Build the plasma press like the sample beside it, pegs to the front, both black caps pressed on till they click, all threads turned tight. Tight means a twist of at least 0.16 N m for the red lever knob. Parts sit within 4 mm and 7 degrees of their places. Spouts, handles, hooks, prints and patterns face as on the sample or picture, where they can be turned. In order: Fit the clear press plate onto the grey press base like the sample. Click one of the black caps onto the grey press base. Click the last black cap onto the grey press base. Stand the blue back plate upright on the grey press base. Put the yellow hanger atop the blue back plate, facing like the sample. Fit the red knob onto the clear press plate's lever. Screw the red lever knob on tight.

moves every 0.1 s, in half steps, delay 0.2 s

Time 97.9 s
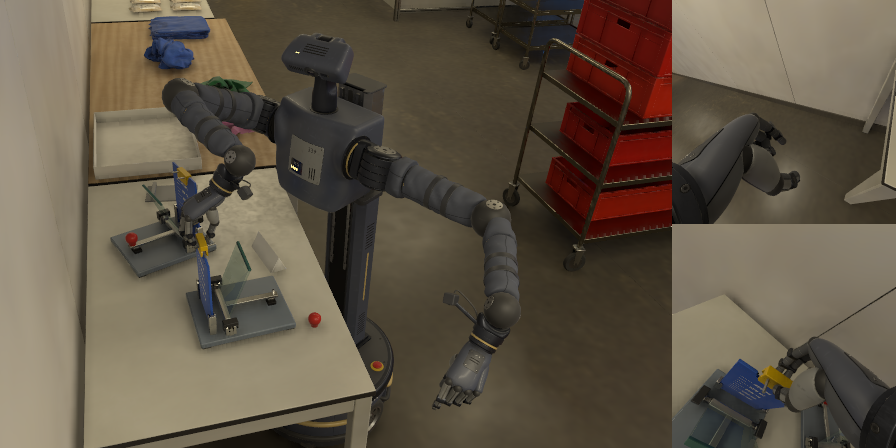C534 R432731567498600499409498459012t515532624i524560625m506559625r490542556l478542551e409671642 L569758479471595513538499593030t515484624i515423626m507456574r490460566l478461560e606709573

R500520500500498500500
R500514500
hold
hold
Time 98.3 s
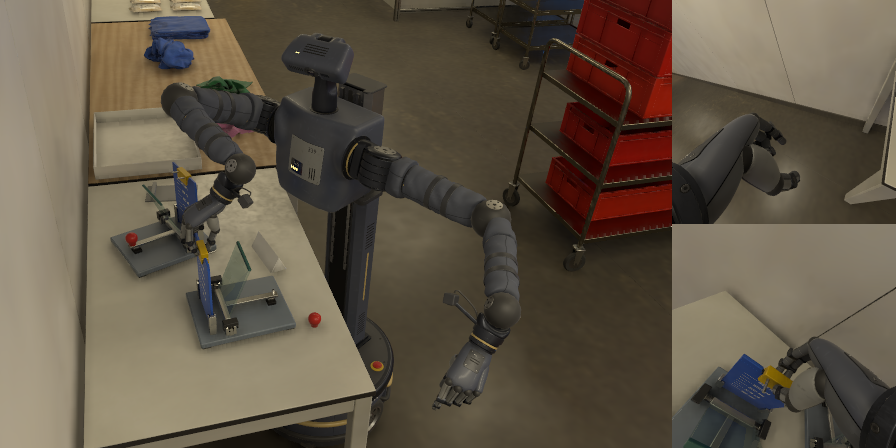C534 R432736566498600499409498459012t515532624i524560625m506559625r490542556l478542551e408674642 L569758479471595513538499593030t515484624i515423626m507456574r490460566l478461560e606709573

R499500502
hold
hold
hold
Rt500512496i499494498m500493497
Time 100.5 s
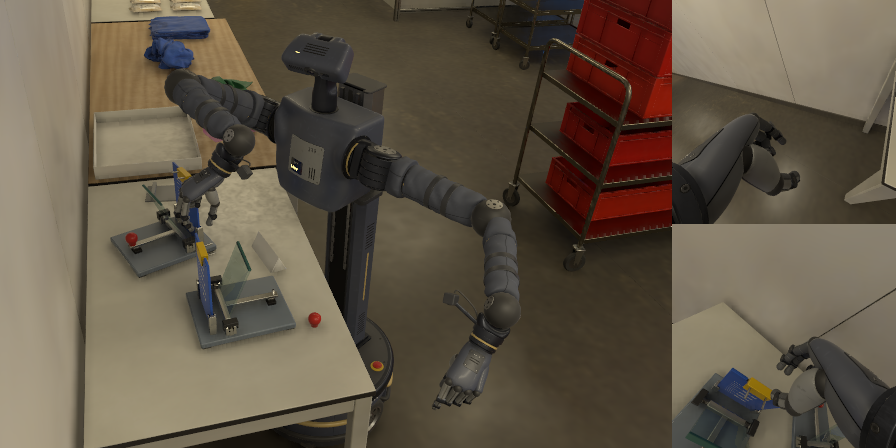C534 R432716566498600499409498459030t515524624i524569625m506569625r490540566l478539560e411665645 L569758479471595513538499593030t515484624i515423626m507456574r490460566l478461560e606709573

hold
B497500497
B490500487
B479501472
R500496508 L499496504 B469501457
B460502446
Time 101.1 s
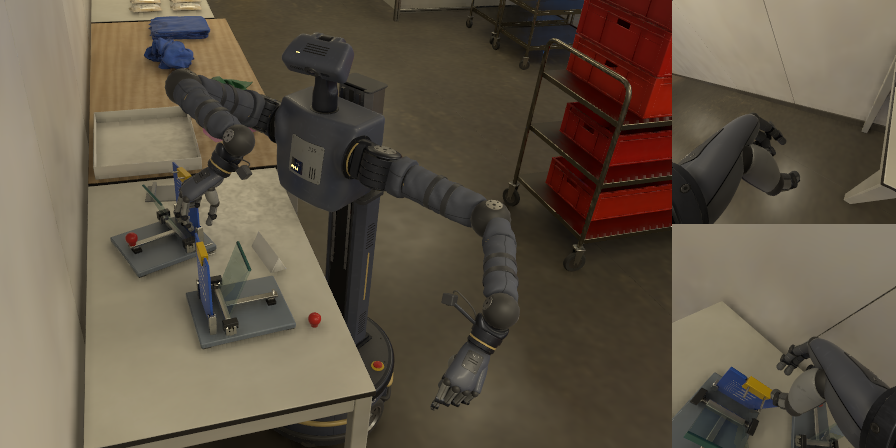C534 R431717570498600499408498461030t515524624i524569625m506569625r490540566l479539560e413665652 L566759479471595514540499592030t515484624i515423626m507456574r490460566l478461560e605709572

L498496506 B453503437
R501498503 B448503431
B446503430
R502500501 B446504429
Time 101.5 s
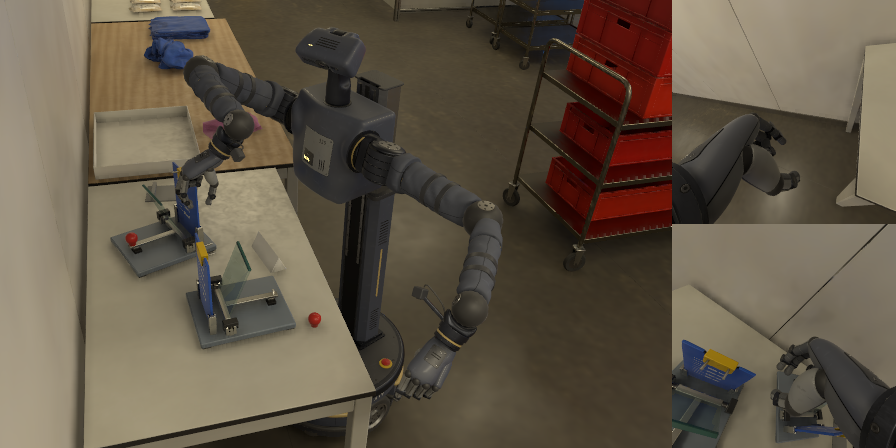C534 R427717599498600499403498478030t515524624i524569625m506569625r490540566l479539560e424665685 L544758486474595518556499583030t515484624i515423626m507456574r490460566l478461560e598709570

R502500501500502500500 B448504430
B452503438
R499500497500500500500 B459502449
L501502496 B468502459
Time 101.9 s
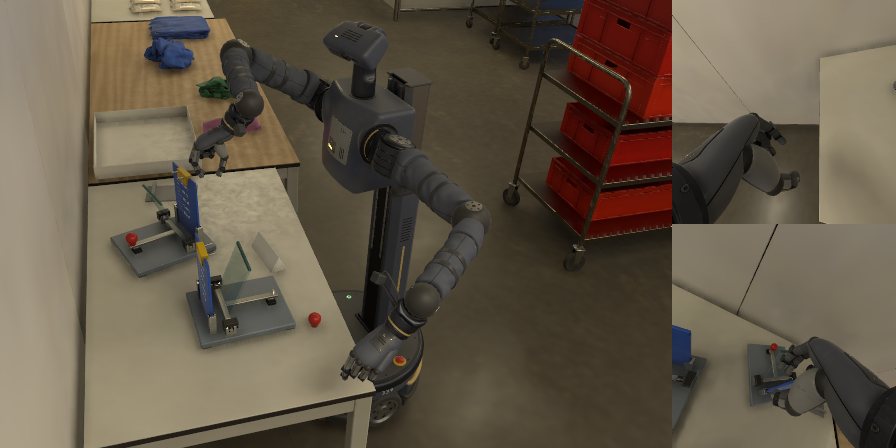C534 R430716635498600499400498500030t515524624i524569625m506569625r490540566l479539560e445665718 L520758499479595523572499569030t515484624i515423626m507456574r490460566l478461560e591709570

B478501471
L499502497 B489501486
R497504495 L501502496
hold
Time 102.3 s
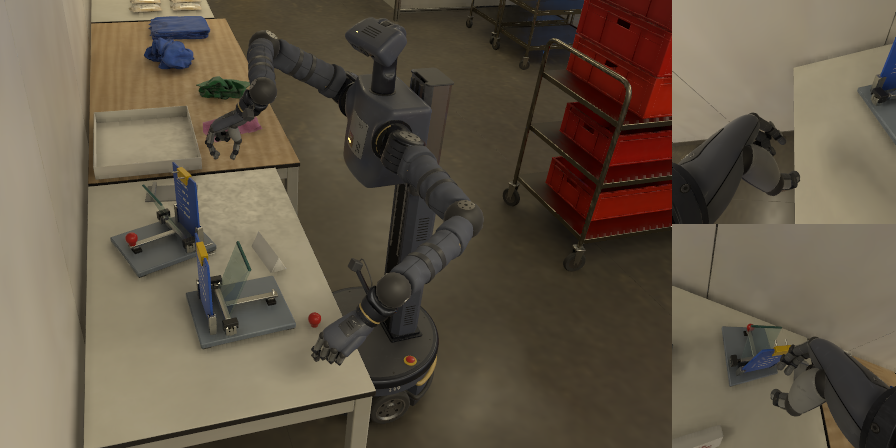C534 R435716653498600500401498511030t515524624i524569625m506569625r490540566l479539560e457665732 L510758508481595526579499561030t515484624i515423626m507456574r490460566l478461560e588709570

hold
R499498502
hold
hold
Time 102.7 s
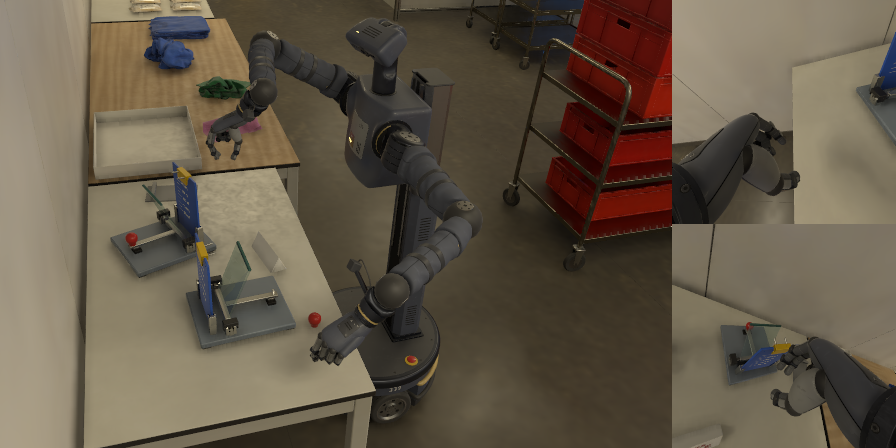C534 R435717652498600500401498511030t515524624i524569625m506569625r490540566l479539560e457665731 L510759507482595526579499561030t515484624i515423626m507456574r490460566l478461560e588709570

hold
hold
hold
B500500500
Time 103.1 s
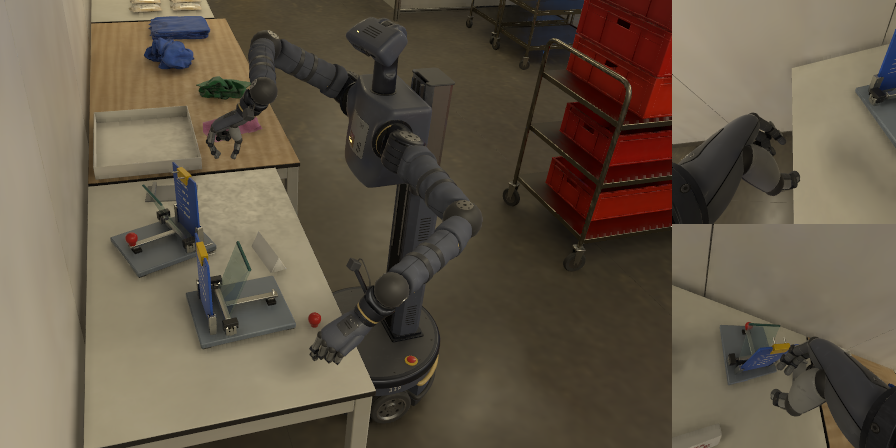C534 R435716653498600500401498511030t515524624i524569625m506569625r490540566l479539560e457665731 L509758507482595526580499561030t515484624i515423626m507456574r490460566l478461560e588709570

Lt500501500i500498500m500500501
Lt500507501i502490501m499499514
Lt500517501i505480501m498489534
Lt500523499i506480499m499458546
Lt500520497i506484497m501445533
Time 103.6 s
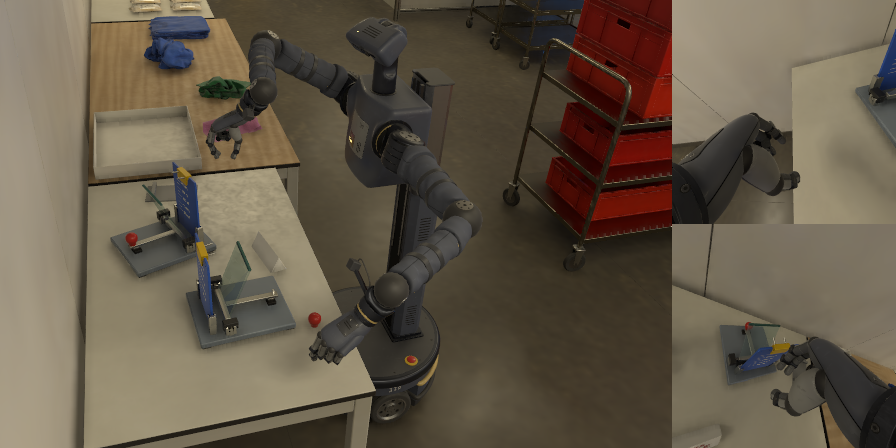C534 R435716653498600500401498511030t515524624i524569625m506569625r490540566l479539560e457665731 L509758508482595526580499561038t515489625i516415627m506457584r490460566l478461560e588709570

Lt500512498i504491498m502453514
Li502495499m501475502
hold
Lt500499500i500503501m500500499
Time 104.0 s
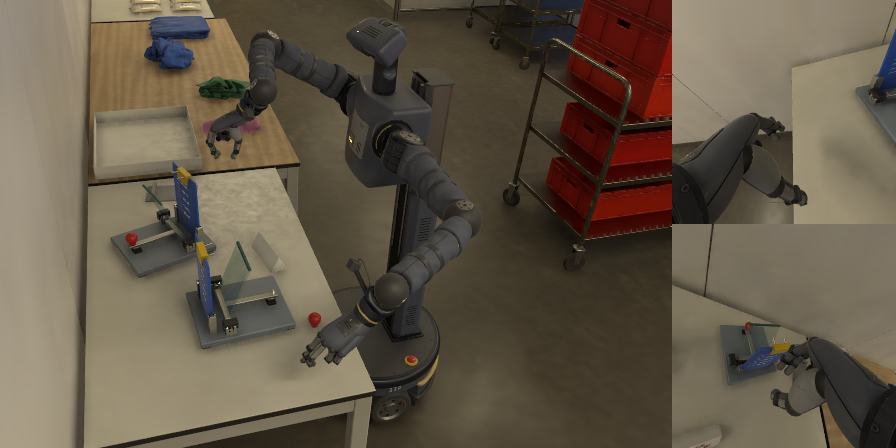C534 R435716653498600500401498511030t515524624i524569625m506569625r490540566l479539560e457665731 L509758508482595526580499561096t515512623i523394624m506399626r490460566l478461560e588709570

L499500510t500491501i500512501m500510499
L497504524501498498500t500483502m500512500
L494508544500490494500t500485501i500511500m500513500
L493510563500482487500t500488500i500511500m500512500
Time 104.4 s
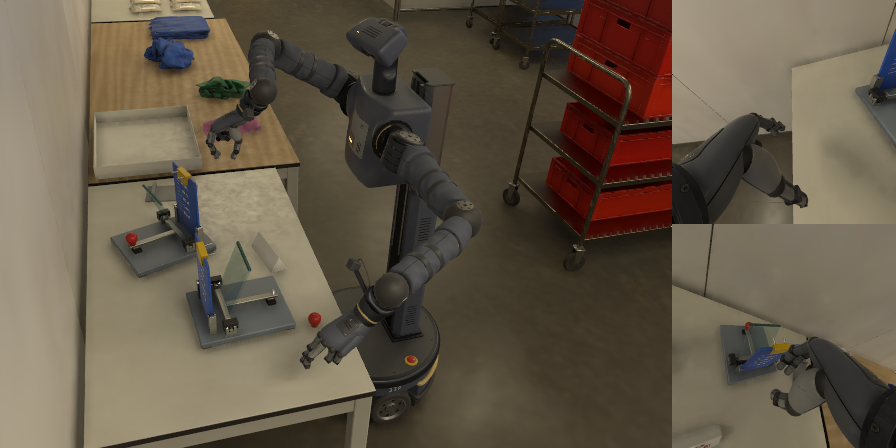C534 R435716653498600500401498511030t515524624i524569625m506569625r490540566l479539560e457665731 L509759509482595526579499561089t515506624i523403626m506401625r490460566l478461560e590709571

L491510575499476483500t500489500i500512500m500512500
L487512582500470481500t500494500i500511500m500511500
L486514584502468480500t500496500i500504500m500505500
L486516584504468480500t500497500i500504500m500504500
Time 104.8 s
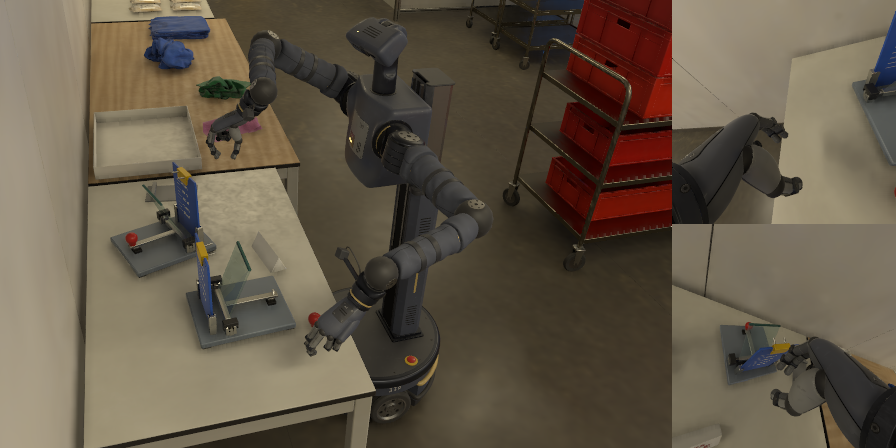C534 R435716653498600500401498511030t515524624i524569625m506569625r490540566l479539560e457665731 L508761521487596524571493570061t515491625i523416626m506415625r490460566l478461560e596710574

L488516584507466479500t500497500e490502497
L488514584509466480500t500501500i500501500m501500500
L487514582508468482500t500491499i500505499m500505499r500500499l500500499
L487518582509468480500t500499500i500501500m500501500r500499500l501500500
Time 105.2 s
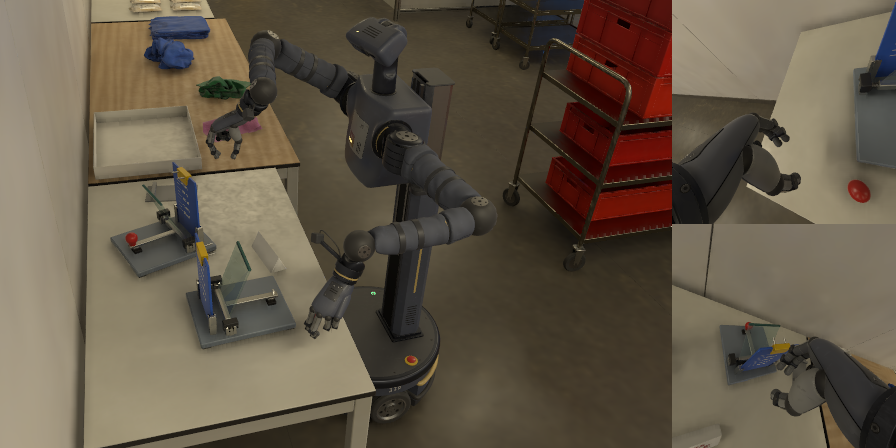C534 R435716653498600500401498511030t515524624i524569625m506569625r490540566l479539560e457665731 L505765541497597524547480586048t515486625i523423626m506423625r490460566l478461560e596709574

L488522578510470482500t500490499i500504500m500504500r500500499l501500499
L489526568511474485500t500502500i500498500m500498500r500500501l500500501
L493528550508480488500m500498500
L497528530504488493500
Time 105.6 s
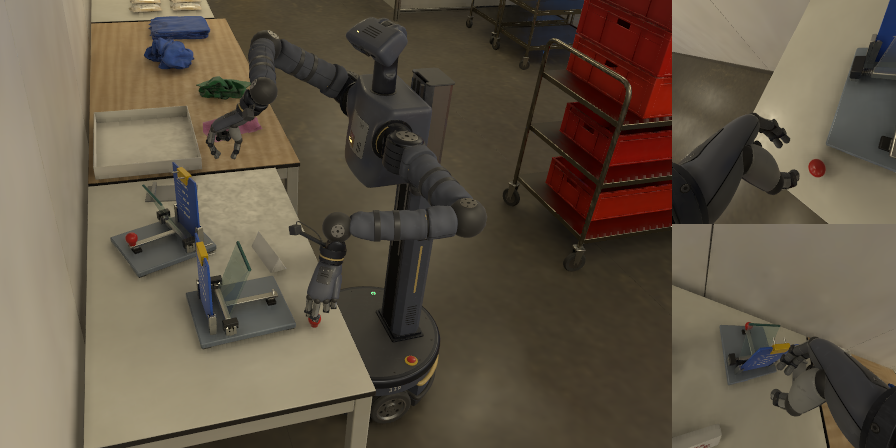C534 R435716653498600500401498511030t515524624i524569625m506569625r490540566l479539560e457665731 L503769559503595530523470593039t515480624i523426625m506426625r490460565l479461559e587707570

L500520515
L500508506
hold
Ll501500499
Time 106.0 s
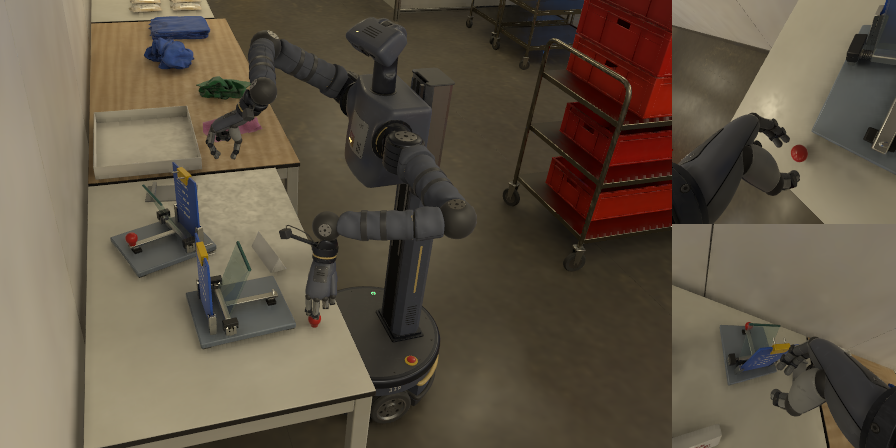C534 R435716653498600500401498511030t515524624i524569625m506569625r490540566l479539560e457665731 L502774565505594533514466593045t515484624i523423625m506423625r490460566l478461560e584707569

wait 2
L500524500
L500550500t500496500i500504500m500504500
L500554500t500495500
L500544500t500495500i500504500m500504500
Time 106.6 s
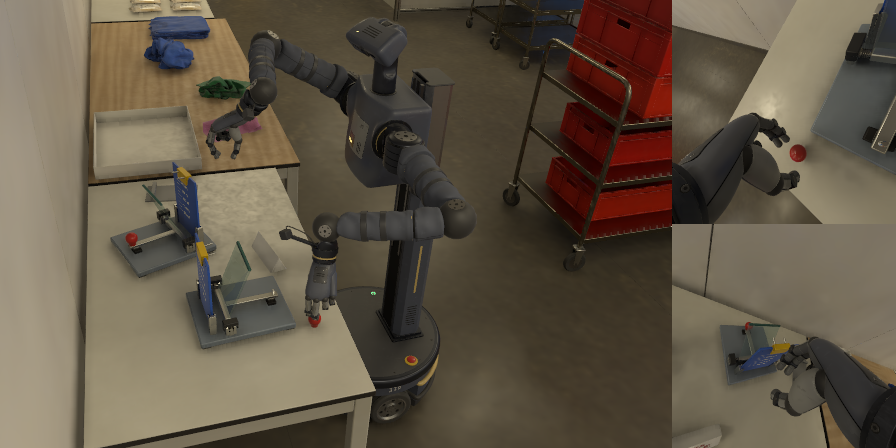C534 R435716653498600500401498511030t515524624i524569625m506569625r490540566l479539560e457665731 L502778565505594533515466593045t515484624i523423625m506423625r490460566l479461559e583708568

L500530500t500496500i500504500m500504500
L500516500t500496500i500504500m500504500
L500508500t500496500i500504500m500504500
Lt500496500i500504500m500504500
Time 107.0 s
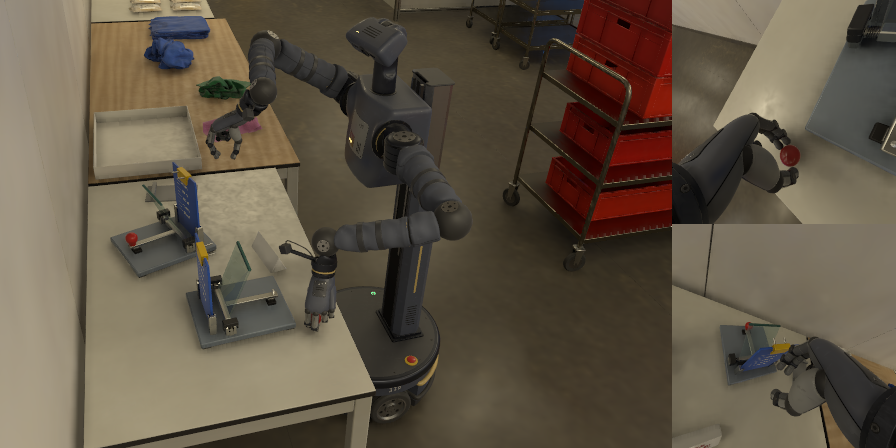C534 R435716653498600500401498511030t515524624i524569625m506569625r490540566l479539560e457665731 L502786565505594534515466593034t515478624i523429625m506429625r490460566l479461559e581708568

Lt500501500i500499500m500504500
Lt500496499i500502500m500501500
Lt501484496i499507498m500505498r500500498l500499498
Lt502474492i499512497m500509496r500500497l500500497
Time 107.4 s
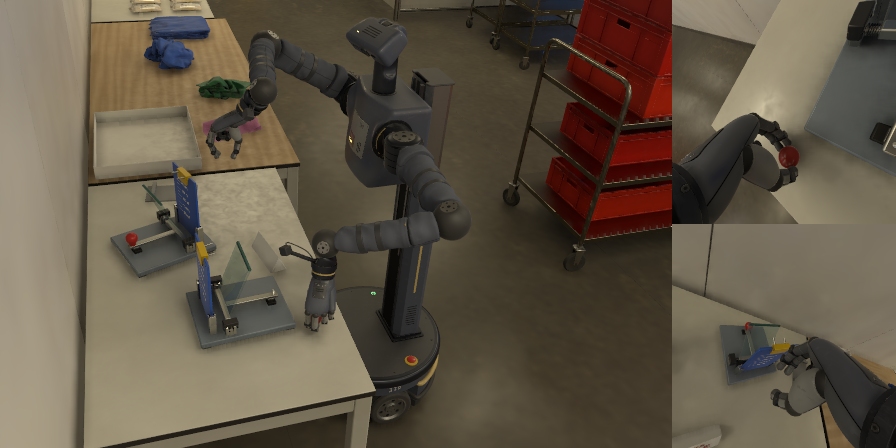C534 R435716653498600500401498511030t515524624i524569625m506569625r490540566l479539560e457665731 L502787565505594533515466593031t515478625i523431625m506433625r490460566l479461559e581708568

Lt502478494i499510497r500500497l501500497
L500502500t502477493i499511497m499510496r500500497l501500497
L500500500t502476493r500500497
L500490500t503474492i498512497m499510496r500500497l500500498
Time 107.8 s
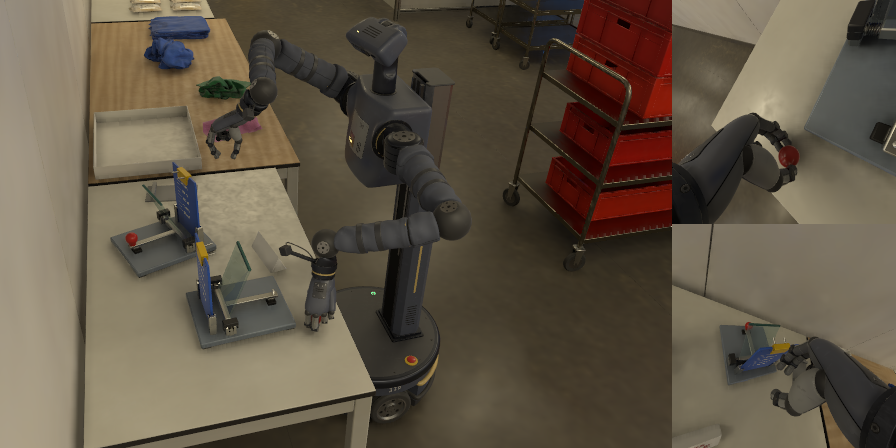C534 R435716653498600500401498511030t515524624i524569625m506569625r490540566l479539560e457665731 L502787565505594533515466593027t515475624i524432625m507433625r490460563l479461556e581708568

L497476501500496500500t503473491i498513496m500511496r500500497l500500498
L487458508500484500500t503472491i498515496m500513496l500499498
L473446519500468500500r500499497l500499498
L455448530500448500500
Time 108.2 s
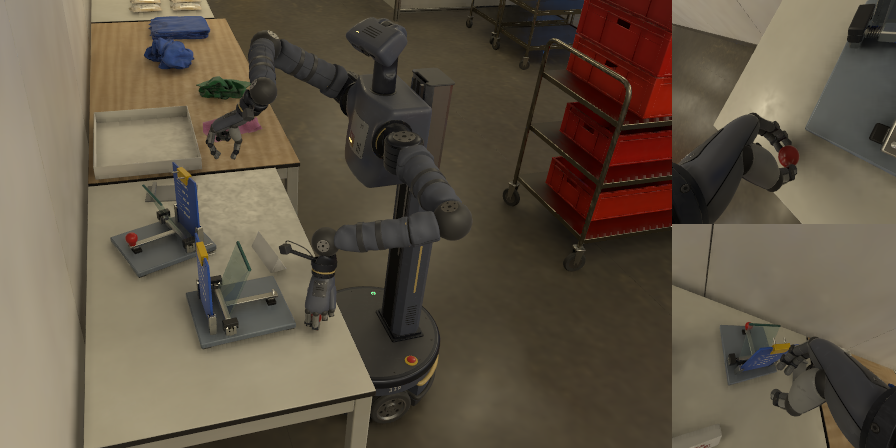C534 R435716653498600500401498511030t515524624i524569625m506569625r490540566l479539560e457665731 L502783565504594534512466593027t515474624i524432625m506433625r490460559l479461553e581708568

L440454538500432500500
Re500500500 L432460543500426500500m500513495r499499499l500499499e401488488
L431466545500426500500e399484493
L436474543500432500500e406488500
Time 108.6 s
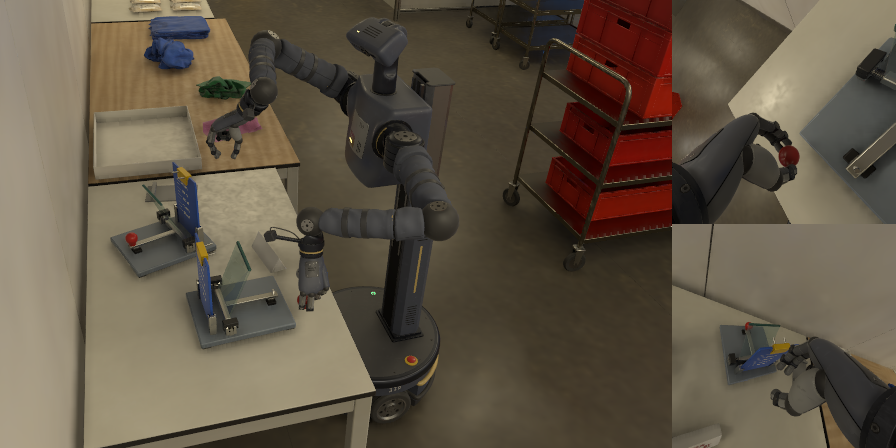C534 R435716653498600500401498511030t515524624i524569625m506569625r490540566l479539560e457665731 L491772572490594533473466590026t515474624i524432625m506434625r490459557l479460552e565707565

L443486541500440500500r500498499e417492505
L457500530500456500500
L471510518500474500500
L487510508502488501500
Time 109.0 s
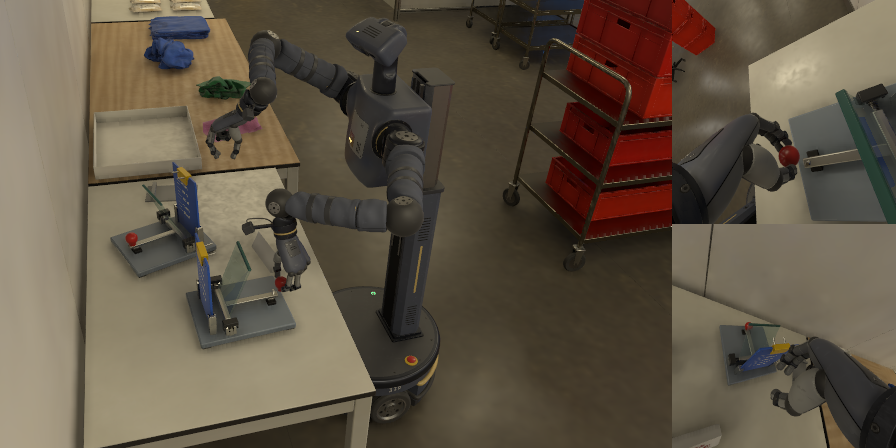C534 R435716653498600500401498511030t515524624i524569625m506569625r490540566l479539560e457665731 L477768581476594524434466567026t515474624i524432625m506434625r490458556l478459551e547705566

hold
hold
hold
hold
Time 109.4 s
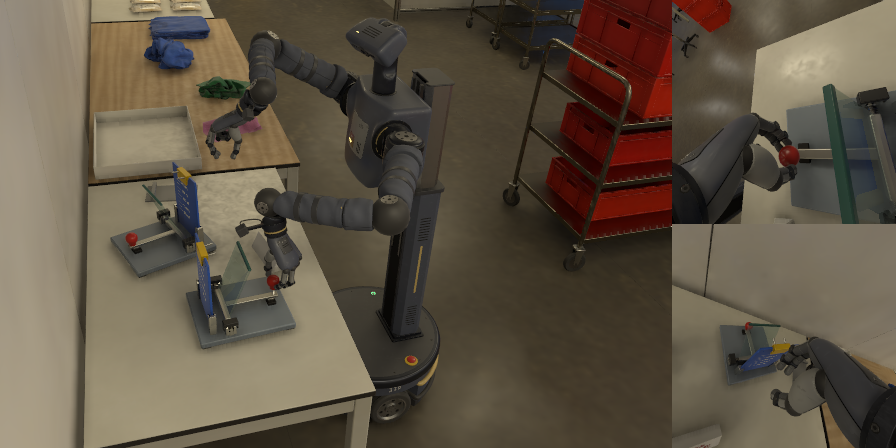C534 R435716653498600500401498511030t515524624i524569625m506569625r490540566l479539560e457665731 L474770582474594522429466561026t515474624i524432625m506434625r490457556l478459551e544705566

L499506502
L499510502
L499510502
L500508500
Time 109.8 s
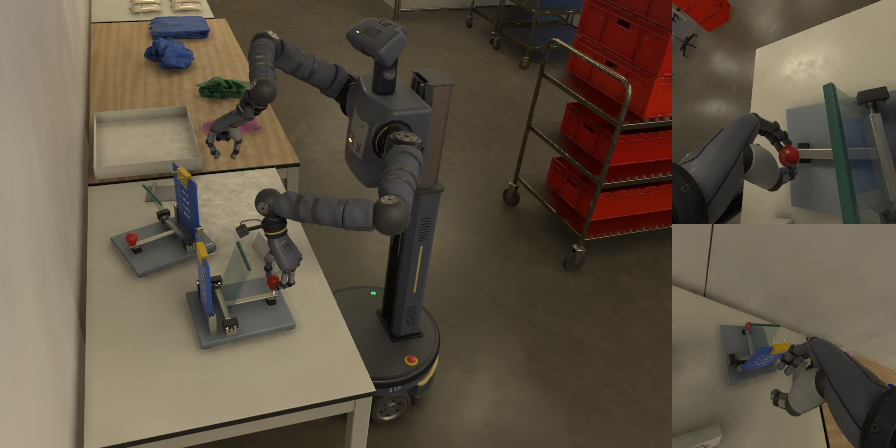C534 R435716653498600500401498511030t515524624i524569625m506569625r490540566l479539560e457665731 L474771583474594523429465561026t515474624i524432625m506434625r490457556l478459551e544706566

L502508501
L502510501
hold
hold
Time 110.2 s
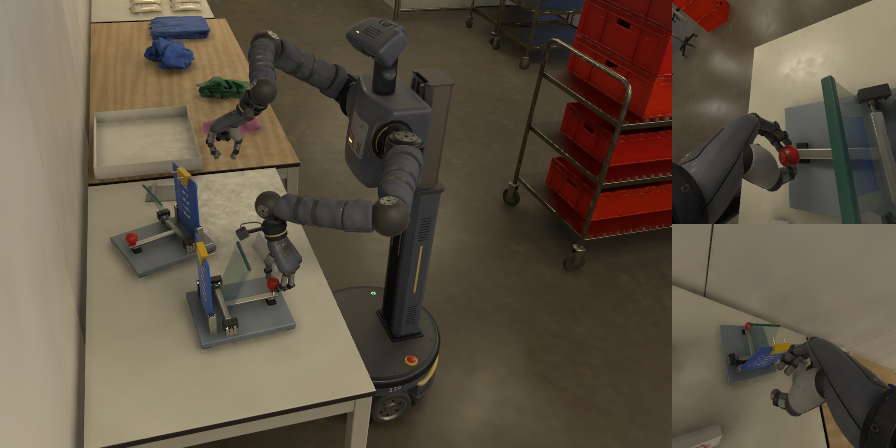C534 R435716653498600500401498511030t515524624i524569625m506569625r490540566l479539560e457665731 L474773583474594523429466561026t515474624i524432625m506434625r490457556l478459551e544706566

hold
L499502497500526500500
L497504497500558500500
L497506497500584500500
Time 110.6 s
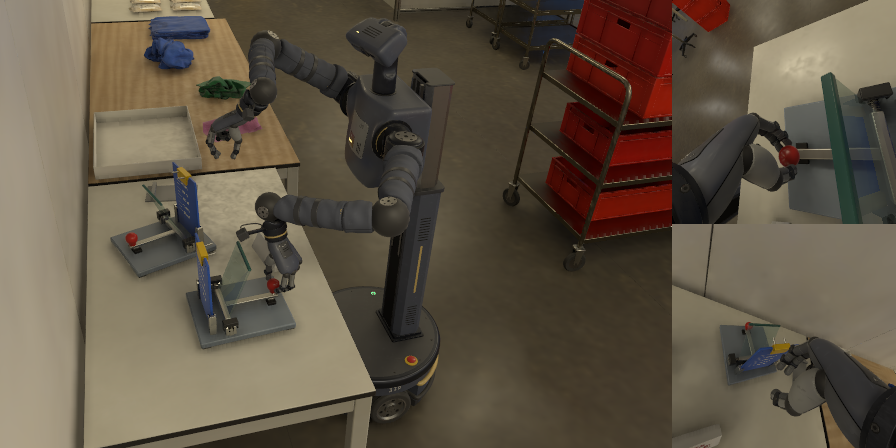C534 R435716653498600500401498511030t515524624i524569625m506569625r490540566l479539560e457665731 L474773583476594525434465567026t515474624i524432625m506434625r490457556l478459551e544706566

L495506496500598500500t504472490
L494502498500606500500e529496494
L494502500500608500500
L493502502500610500500
